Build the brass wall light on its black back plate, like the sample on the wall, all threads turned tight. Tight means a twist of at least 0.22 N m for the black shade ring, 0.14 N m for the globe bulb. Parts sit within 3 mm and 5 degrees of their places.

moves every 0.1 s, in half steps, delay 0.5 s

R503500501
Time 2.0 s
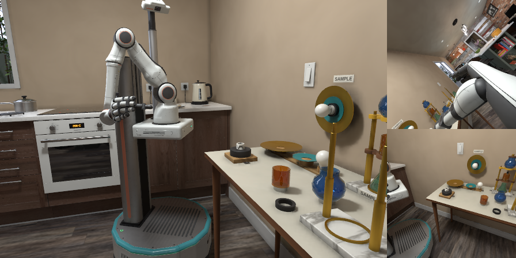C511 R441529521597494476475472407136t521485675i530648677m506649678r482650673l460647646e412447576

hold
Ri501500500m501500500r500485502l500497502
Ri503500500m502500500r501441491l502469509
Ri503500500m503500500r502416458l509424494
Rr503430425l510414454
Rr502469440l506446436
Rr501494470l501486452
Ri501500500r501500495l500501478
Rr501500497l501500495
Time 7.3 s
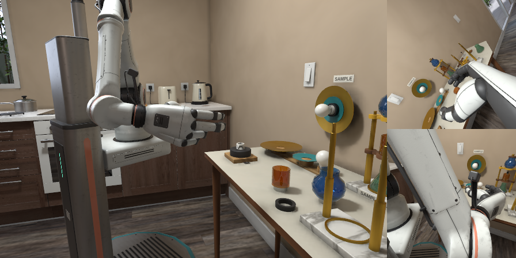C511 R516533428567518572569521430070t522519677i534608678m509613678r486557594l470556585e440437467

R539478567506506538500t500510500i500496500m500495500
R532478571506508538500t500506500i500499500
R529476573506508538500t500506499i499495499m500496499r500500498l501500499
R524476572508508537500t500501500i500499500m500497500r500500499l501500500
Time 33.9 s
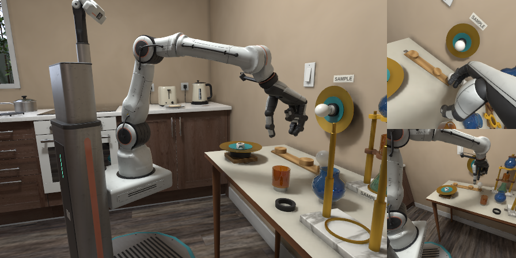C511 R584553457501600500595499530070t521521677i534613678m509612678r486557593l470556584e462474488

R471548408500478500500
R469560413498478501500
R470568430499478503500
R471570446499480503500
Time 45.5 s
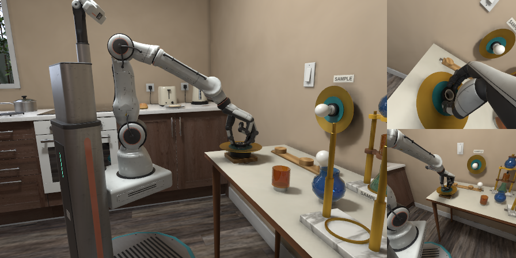C511 R557577523501600500600499501046t523532677i534599678m509601678r486561580l469560572e430469500

R496506493498566501500t498524494i498487497
R496506493496576501500
R496506493497588503500t497524494
R494506494499598503500
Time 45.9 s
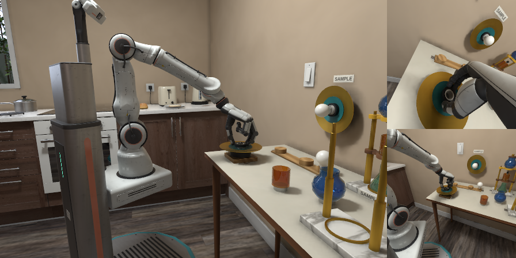C511 R557577523502600500597499477046t524532677i534599678m509600678r486561580l469560572e432469500

R494506494499606503500
R494506496499608503500
R492506496499606503500
R492506496499604504500
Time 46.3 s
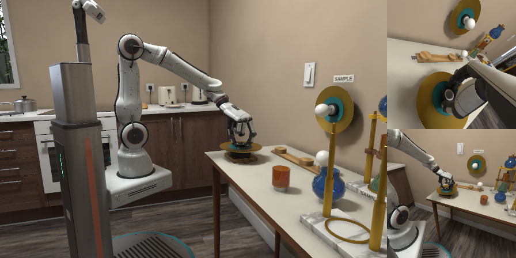C511 R557577523501600500573499431046t524532677i534599678m509600678r486561580l469560572e444470505

R493506498499604504500
R491506499501606504500
R492506501501608504500
R492506501501606504500
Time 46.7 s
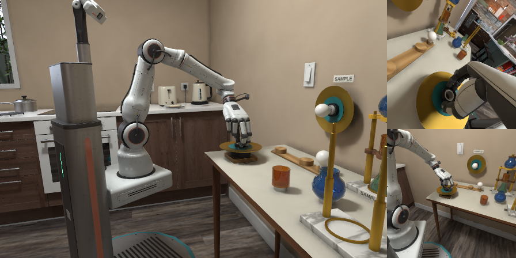C511 R557577522502600499503499400046t523531677i534598678m509599678r486561580l469560572e465476515

R494506502501606502500t497526494i499491498m500488497
R494506502503606501500
R494504502503604501500
R494504502503594501500t500516497i499495499m499492498
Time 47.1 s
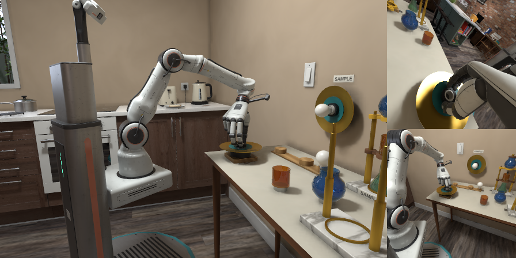C511 R557577522501600499431500428046t522530677i534597677m509598677r486561580l469560572e483485517

R495504504503576501500t501503500i500499500m500498500
R497504503504548499500t501499500i500501500m500501500
R496502501504506499500t501499500i500502500
R496502501502462499500t501499500i500503500m500502500
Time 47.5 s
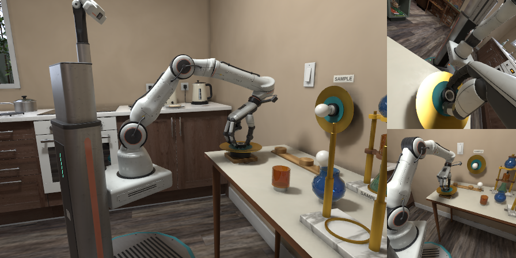C511 R556577522500600498400500498046t520530676i534596677m509599678r486561580l469560572e490489510

R498500501500430500500t500499500i500503500m500503500
R498498501500410500500t500494500i500509500m500508500r500498503l501498503
R499496503500400500500t499494500i499509501m500508500r500496505l500498504
R499496503498392501500t500496500r500498508l501497508
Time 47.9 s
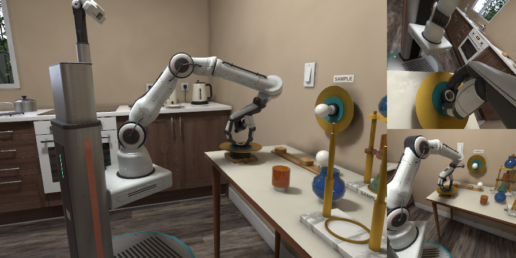C511 R556578522499600499410499543049t520528677i535597678m509600678r486561580l469560572e489488506

R498496501496394501500t500500499i499503500r500499505l500499505
R497496499496392501500t500502500i500502500r500500503l500500504
R497496499497394499500r500500503l501500502
R498496501497392499500r500500503l501500502
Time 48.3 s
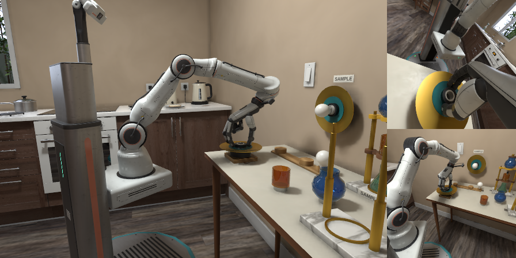C511 R556578522500600501401500489060t521524677i535604678m509606678r486559581l469558574e489489513

R498496501497394499500r500500503l501500502
R498496501497394499500r500500503l500500502
R499496498499394498500r500500503
R499496498499394498500l501499501
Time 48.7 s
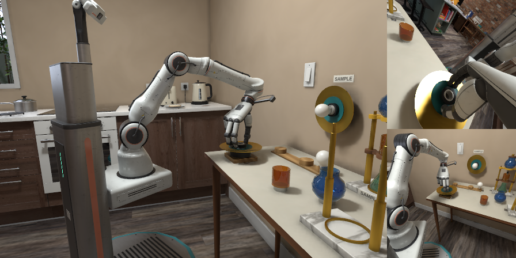C511 R556578522499600500439499421065t521523676i534609678m509610678r486558588l469557580e477482518

R498496501499398498500l501499501
R498496501499402498500
R497498499501414497500
R496498499501422497500
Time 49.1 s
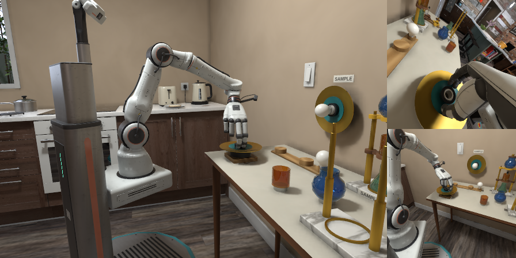C511 R556578522499600499513499401065t521524677i534610678m509610678r486558592l469557583e458473512

R496498501501428497500
R498498501501444497500t500499500
R499498498501460497500
R499498498502466499500t500498500
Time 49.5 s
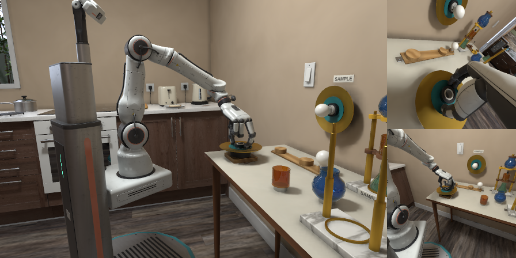C511 R556578522499600498577500436065t521524677i534610678m509610678r486557594l470556584e439469503

R499498498502468499500
R499498498502468499500
R498498501502468499500
R500498500502468499500
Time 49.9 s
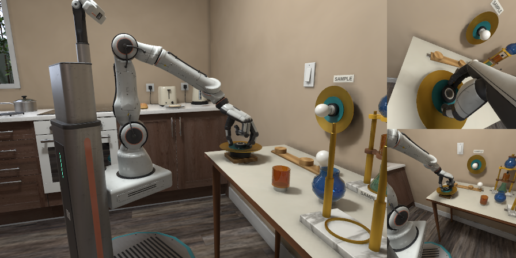C511 R556578522500600499598500479064t522524677i534610678m509610678r486557594l470556584e432469500

R500500500501468497500t499499500
R499500498502468499500
R499498498502468499500
R500498500502470499500
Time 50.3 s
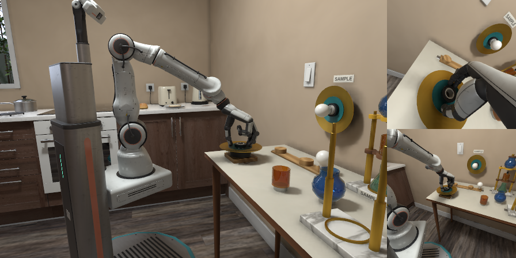C511 R556578522500600499600500504065t522524677i534610678m509610678r486557594l470556584e430469500

R501498502502468499500
R500500500502468499500
R500500500500462500500
R500498500500452500500
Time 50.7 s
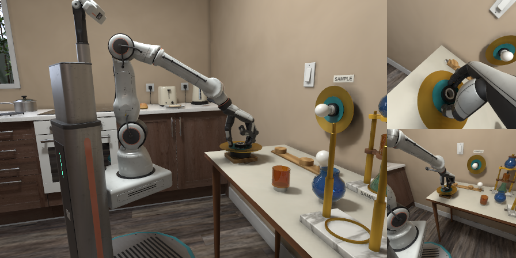C511 R556577522500600499596500527065t521524677i534610678m509610678r486557594l470556584e432469501

R500498500503448501500
R500500500503446501500
R500500500501436502500t500501500
R497500499501430502500t500502500i500497500m500497500
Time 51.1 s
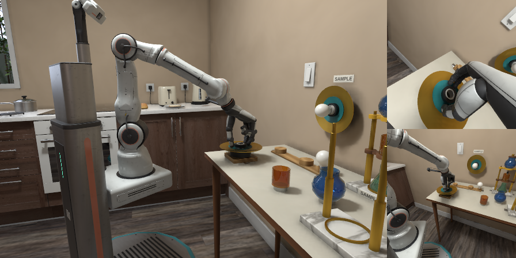C511 R556577522501600499586500550065t521523677i534610678m509610678r486557594l470556584e436469501

R499500498501440502500t500508500i500491500m500492500
R499502498501456502500t500512500i500487500m500488500
R497502499501472504500t500511500i500494500m500495500
R497504499501486504500t500499500
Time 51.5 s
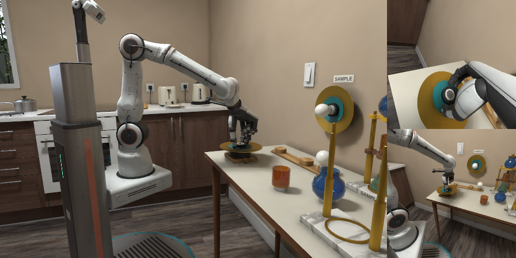C511 R556577522501600500559500580065t521523677i534610678m509610678r486557594l470556584e448470500

R498504501501494502500t501507498i499496498m499496498r500500499l500500499
Rt502517496i499491498m499491497r500500496l500500496
Rt502525494i499488497m499488496l501501496
Rr500500496l501501496
